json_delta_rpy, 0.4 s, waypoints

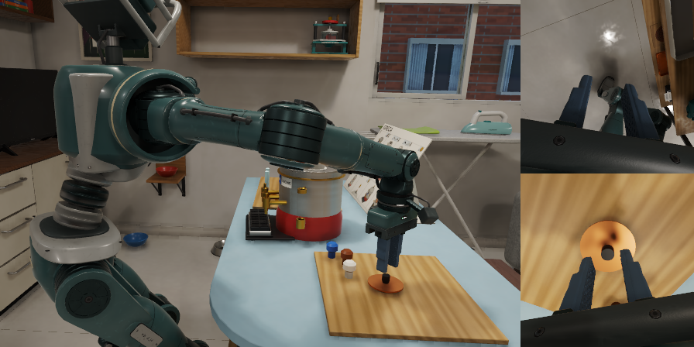R 414 -506 64, 1 0 -100, -100 -6 -1, 30. L 402 401 192, 0 0 -100, 35 -94 0, 34. Base. Camera -229 -949 428, 56 79 -24, 82 -58 2

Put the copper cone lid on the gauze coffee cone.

{"right": {"position": {"x": -0.5, "y": 0.3, "z": -29.4}, "rotation": {"roll": 0.0, "pitch": 0.1, "yaw": 0.0}}, "base": {"forward": 0.1, "left": 0.1, "turn_left": 0.0}}
